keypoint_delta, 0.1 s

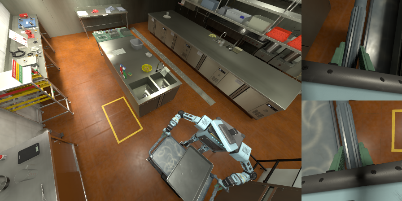R 324 1574 377, -39 82 -42, -72 1 69, 33. L 961 1569 -239, -40 81 -42, -72 0 69, 33. Base. Camera 2506, 7 84 54, 100 -8 0

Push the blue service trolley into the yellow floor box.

R501501501476500521523500476 L500500501523500478476500523 B527499500
